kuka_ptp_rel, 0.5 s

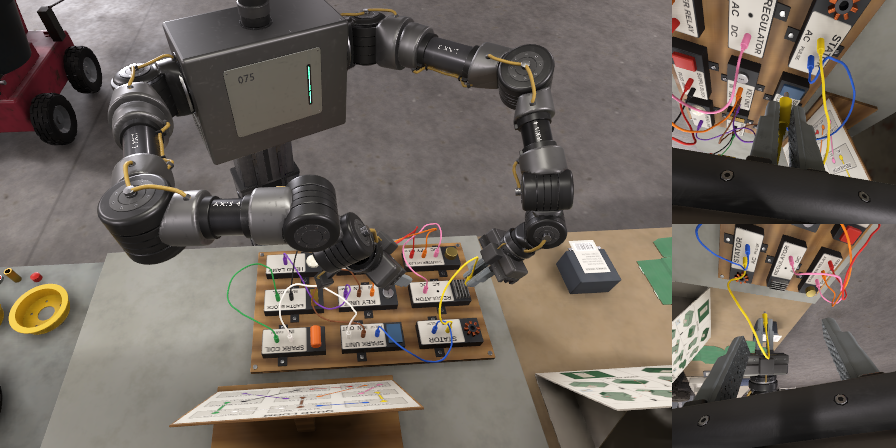R joints 96 13 -87 80 -63 21 67, 566 45 373, -7 57 -82, -99 -14 -2, 69. L joints 99 30 -129 69 -44 45 32, 604 256 222, -15 -46 -87, 95 -31 0, 11. Torso joints 905. Base. Camera 884 -238 1032, -55 28 -79, 45 89 0

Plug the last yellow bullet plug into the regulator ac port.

R: PTP_REL {A1 0.35, A2 17.39, A3 -0.46, A4 25.60, A5 -4.59, A6 -3.29, A7 1.11}
L: PTP_REL {A1 -10.74, A2 3.09, A3 2.91, A4 2.93, A5 4.44, A6 -8.85, A7 -2.90}
L: GRIP(0.4)
SET_torso({t1 -1.7})
